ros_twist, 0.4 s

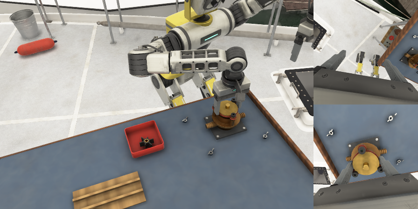R 429 -200 937, 0 0 -100, -28 -96 0, 75. L 459 132 1041, 0 0 -100, 0 -100 0, 110. Base. Camera 857 -721 1642, -61 34 -72, 55 83 -8

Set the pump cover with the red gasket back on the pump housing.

right_twist: {linear: {x: 0.001, y: 0.000, z: -0.022}, angular: {x: 0.00, y: 0.00, z: 0.00}}
right_gripper: {position: 0.068}
left_twist: {linear: {x: 0.000, y: 0.000, z: 0.000}, angular: {x: 0.00, y: 0.00, z: 0.00}}
left_gripper: {position: 0.110}
cmd_vel: {linear: {x: 0.000, y: 0.000}, angular: {z: 0.000}}
